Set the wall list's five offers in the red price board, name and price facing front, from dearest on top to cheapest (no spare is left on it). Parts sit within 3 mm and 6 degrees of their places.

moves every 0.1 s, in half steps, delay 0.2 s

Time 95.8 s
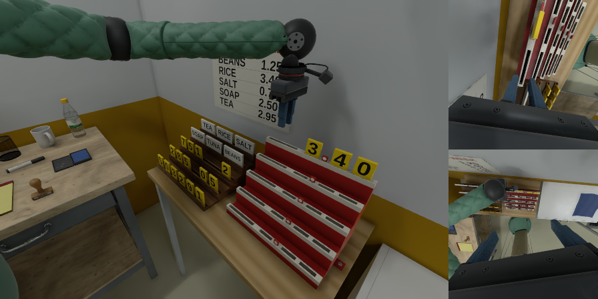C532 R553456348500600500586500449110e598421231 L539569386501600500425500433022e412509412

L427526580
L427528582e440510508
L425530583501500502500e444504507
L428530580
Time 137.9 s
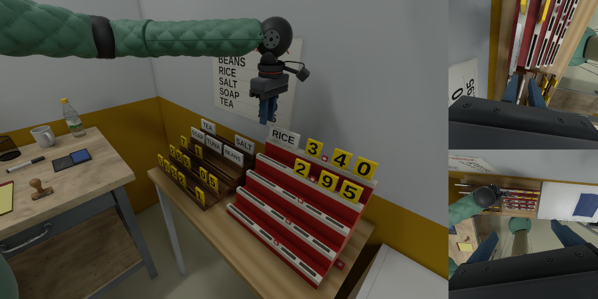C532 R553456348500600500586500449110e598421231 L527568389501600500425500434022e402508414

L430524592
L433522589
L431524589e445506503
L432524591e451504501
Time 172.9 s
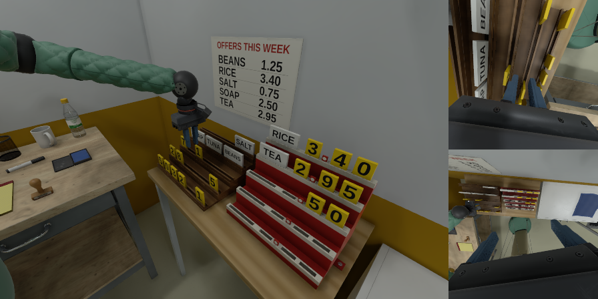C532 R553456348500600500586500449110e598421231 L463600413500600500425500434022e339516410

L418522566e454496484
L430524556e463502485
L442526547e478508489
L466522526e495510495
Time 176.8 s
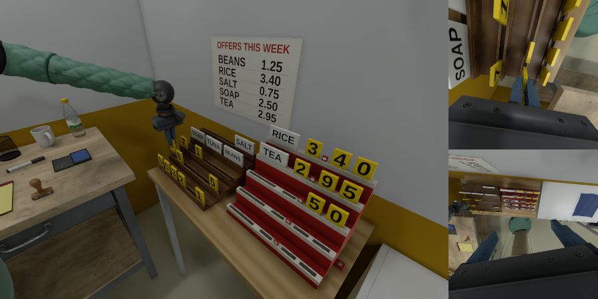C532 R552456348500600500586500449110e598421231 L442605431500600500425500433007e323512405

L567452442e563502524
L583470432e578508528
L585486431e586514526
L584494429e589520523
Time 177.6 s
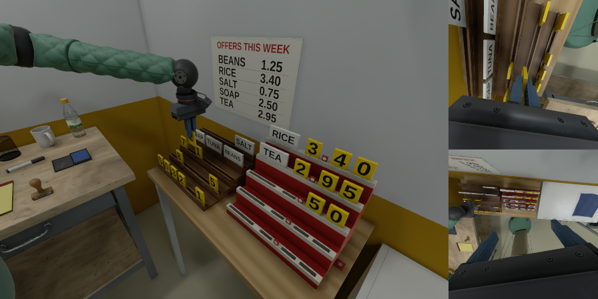C532 R553456348500600500586500449110e598421231 L472590405500600500425500433007e350514413

L586494429e606518508
L586494429e609514505
L584494429e606518500
L582496428e607518496
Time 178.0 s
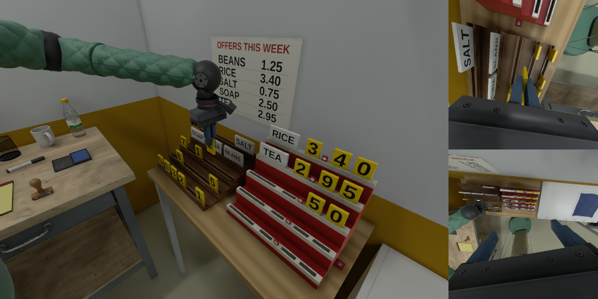C532 R553456348500600500586500449110e598421231 L491590390500600500425500433007e371517415

L580496428
L580496428
L580498428
L581500430
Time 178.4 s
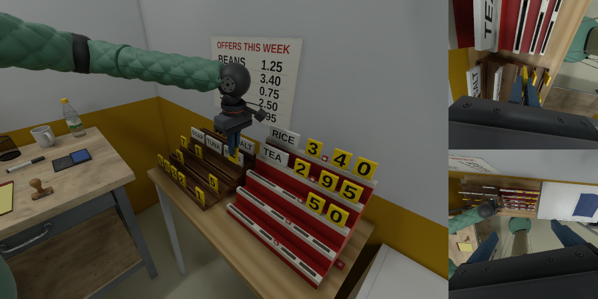C532 R553456348500600500586500449110e598421231 L509589375500600500425500433007e393520414

L582500430e607514473
L582502430e608512469
L579506433
L567512440
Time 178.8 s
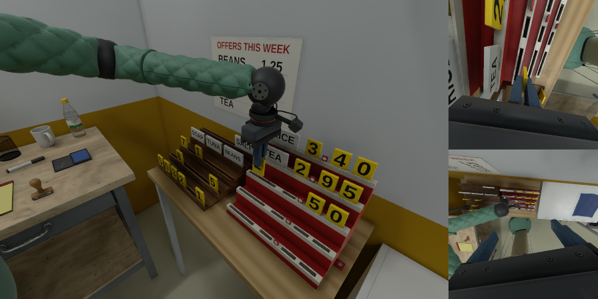C532 R553456348500600500586500449110e598421231 L527590360500600500425500434007e415523408

L551512453
L528514474
L511514487
L501508496
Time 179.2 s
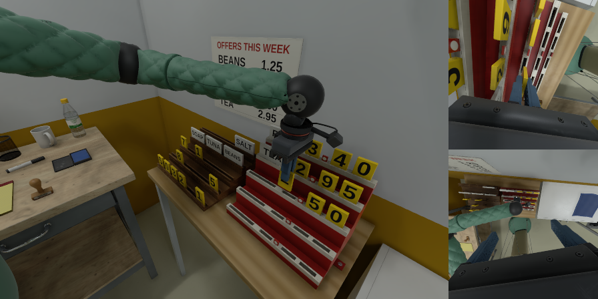C532 R553456347500600500586500449110e598421231 L541593348500600500425500433007e428526402

hold
hold
hold
L499498498
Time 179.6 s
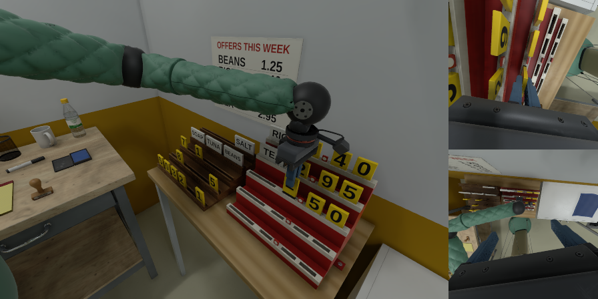C532 R553456348500600500586500449110e598421231 L542595348500600500425500433007e429527402

hold
L498498499
L496500499
L496506499
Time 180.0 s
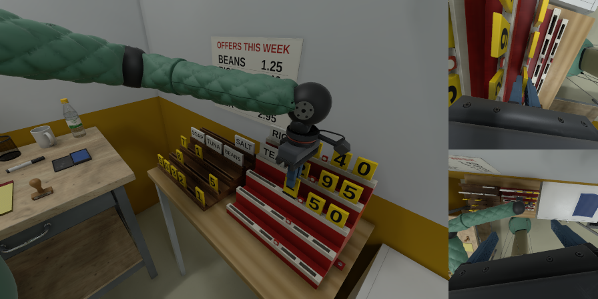C532 R553456347500600500586500449110e598421231 L543595347500600500425500433007e429527402

L498512499
L498514499
L498514499
L498514499
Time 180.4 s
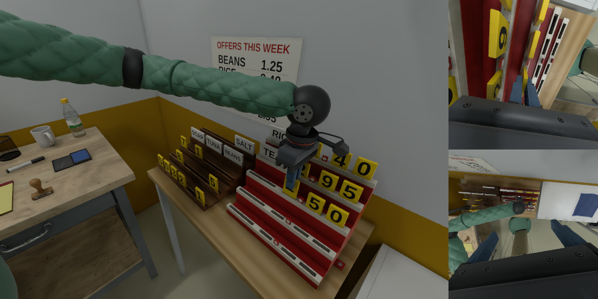C532 R553456348500600500586500449110e598421231 L542597348500600500425500433007e429529401

L498506499
L498502499
hold
hold
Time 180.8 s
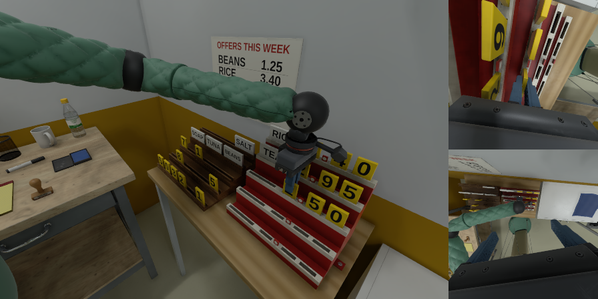C532 R553456348500600500586500449110e598421231 L542600348500600500425500434007e429530401

L499500498500500500510
L499500498500500500506
hold
hold
hold
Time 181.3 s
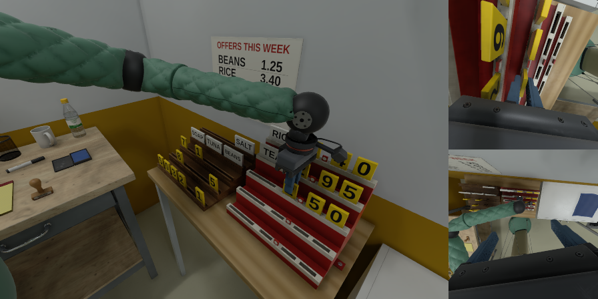C532 R553456348500600500586500449110e598421231 L543600347500600500425500434013e429530401

hold
hold
hold
L496496499
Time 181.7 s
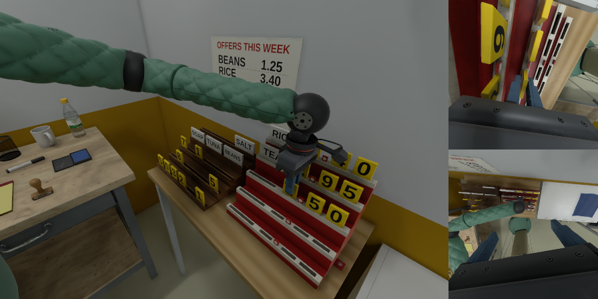C532 R553456348500600500586500449110e598421231 L543600347500600500425500434013e429530401

L494496502
L494496502
hold
hold
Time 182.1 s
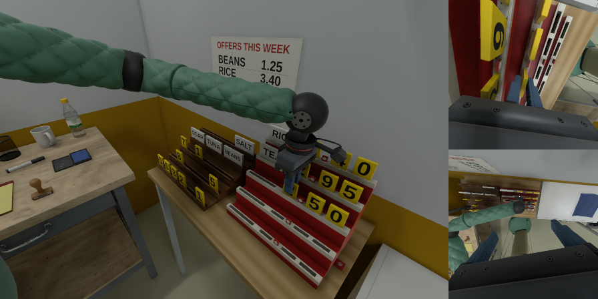C532 R553456348500600500586500449110e598421231 L542600348500600500425500433013e428530401

L496482499500500500509
L496464499e507482502
L496438501e508470506
L491420506e501460512
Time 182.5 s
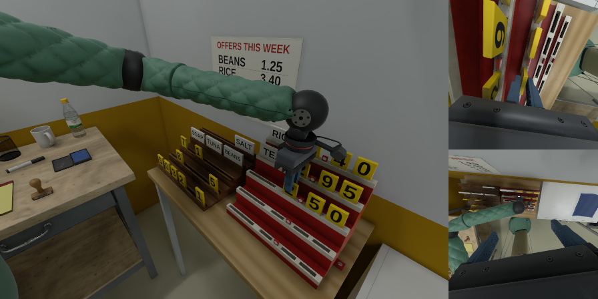C532 R553456348500600500586500449110e598421231 L542597348500600500425500433022e428528402

L477420523
L461428546
L444450567
L433466582
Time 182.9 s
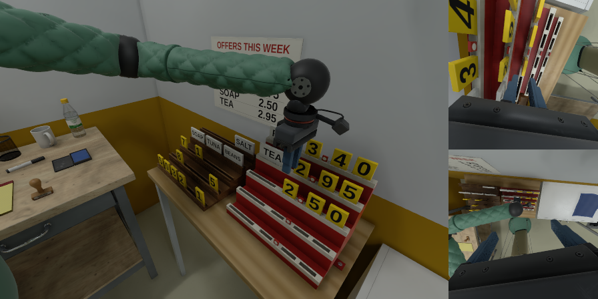C532 R553456347500600500586500449110e598421231 L538581353500600500425500433022e423519406

L431482587
L429492590e419490522
L430502585e422492517
L429506590e419492516
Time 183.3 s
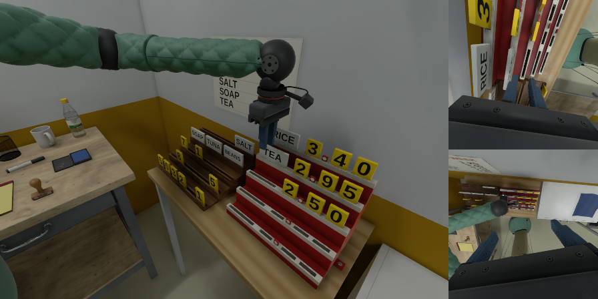C532 R553456348500600500586500449110e598421231 L524577371500600500425500434022e405515413

L431510587
L429512588
L429514588
L431518587
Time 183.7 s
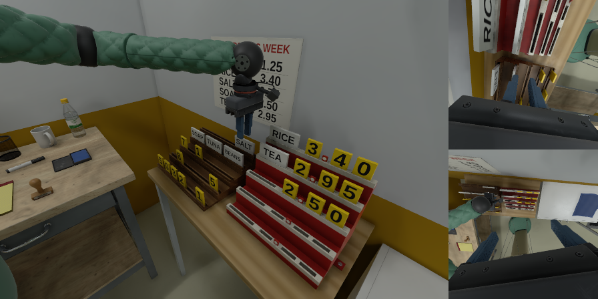C532 R553456347500600500586500449110e598421231 L510579391500600500425500434022e386514416

L429520590e434502499
L430518585e439500498
L430518585e443498497
L432520585e449502495
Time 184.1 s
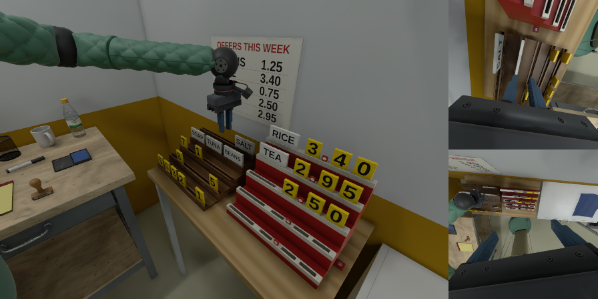C532 R553456348500600500586500449110e598421231 L495584410500600500425500434022e369514416

L434520584e453504494
L432524585e457506493
L432526585e465508493
L433528582e471510493
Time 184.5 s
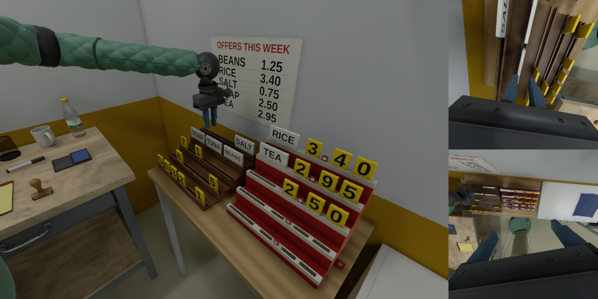C532 R553456348500600500586500449110e598421231 L481589428500600500425500434022e356513414

L446530569e482512495
L455530554e493514496
L475522530e501512498
L488516516
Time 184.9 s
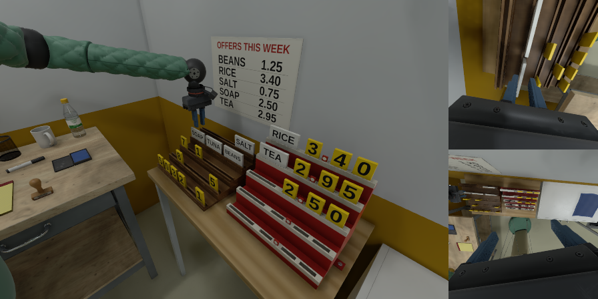C532 R552456348500600500586500449110e598421231 L469596444500600500425500434022e349514413

L497508503
L498502499
hold
hold
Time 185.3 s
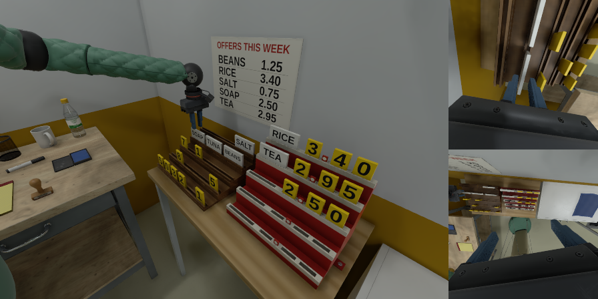C532 R553456348500600500586500449110e598421231 L468599446500600500425500434022e348515412

L499496498
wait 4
L501496498
hold
hold
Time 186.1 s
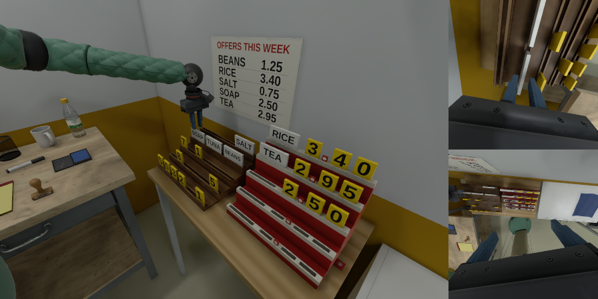C532 R553456348500600500586500449110e598421231 L468599446500600500425500433022e348515412

hold
L499508498
L499520496
L497532497
L498536499
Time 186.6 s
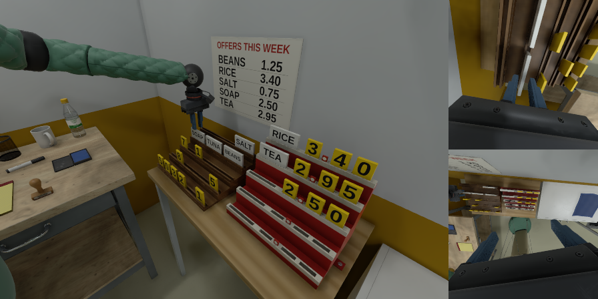C532 R553456348500600500586500449110e598421231 L468601446500600500425500433022e349516412

L499532498
L501518498
L499508498
hold
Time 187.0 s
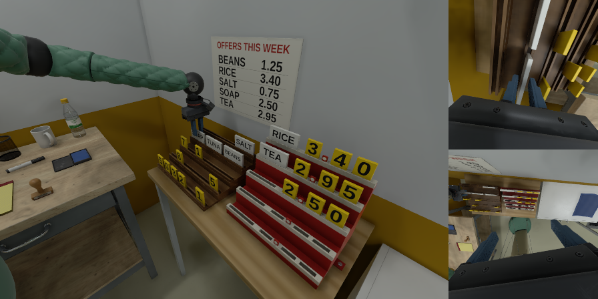C532 R553456348500600500586500449110e598421231 L468608446500600500425500433022e350520412

hold
L499498496500500500478
hold
hold
hold
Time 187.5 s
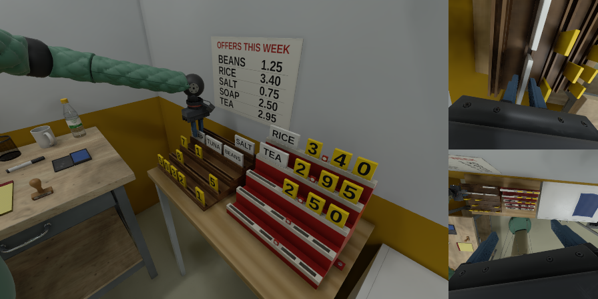C532 R553456348500600500586500449110e598421231 L468609446500600500425500434007e350520412

hold
hold
L498480499
L498460499
L499432498e506474507
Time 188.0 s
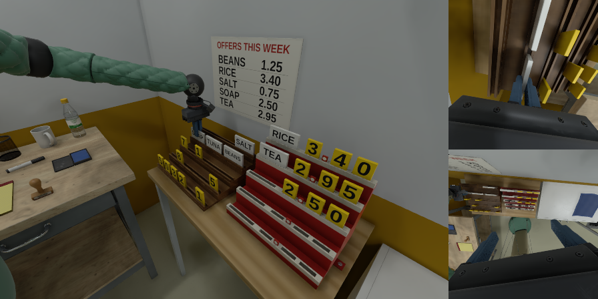C532 R553456348500600500586500449110e598421231 L468607446500600500425500434007e349520412

L503414495e506466509
L510414483e513470509
L522430465e523482508
L542452441e538494508
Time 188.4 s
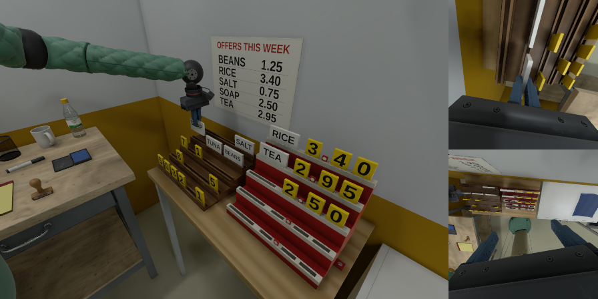C532 R552456348500600500586500449110e598421231 L469592445500600500425500434007e348512413

L559472420e550504509
L566490407e565514509
L569498402e569516508
L569500402e572514507
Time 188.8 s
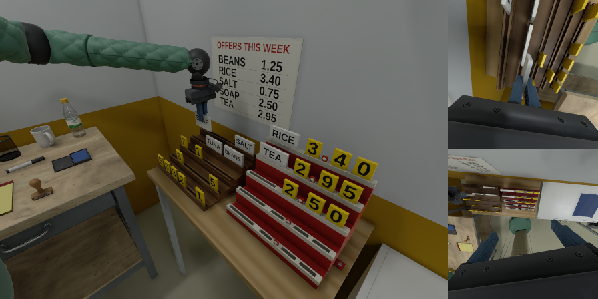C532 R553456348500600500586500449110e598421231 L480586430500600500425500433007e355512415

L565498405
L565498405
L565500404
L567500403
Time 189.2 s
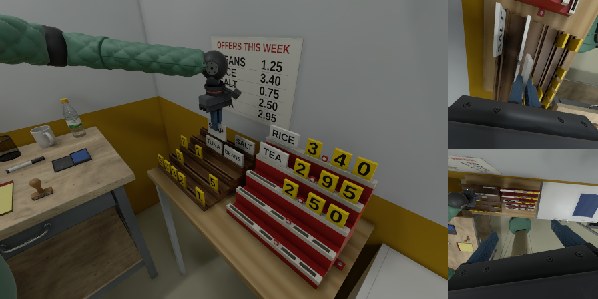C532 R553456348500600500586500449110e598421231 L494586410499600500425500433007e369514416

L567500405e586520495
L567504405e589518492
L564506408e588520488
L562510408e591526484
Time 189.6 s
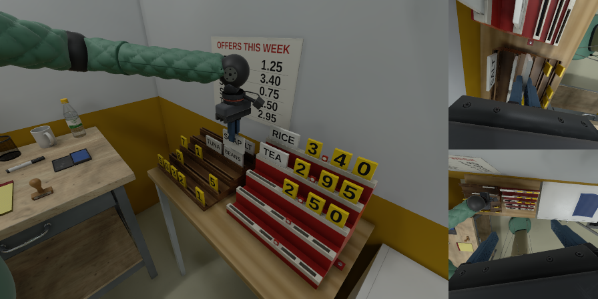C532 R553456348500600500586500449110e598421231 L509587389500600500425500433007e386518415

L560514409e590524482
L552518424499500498500
L541522439
L523522463
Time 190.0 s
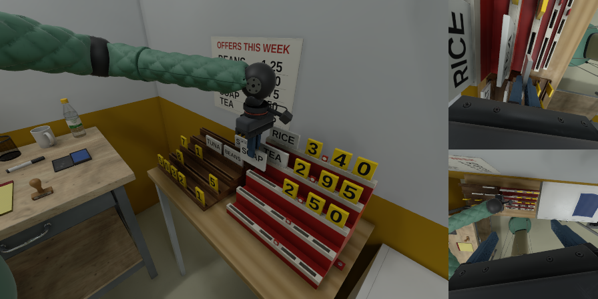C532 R553456347500600500586500449110e598421231 L523591371500600500425500434007e404522411

L506516484
L499510496
L498502499
hold
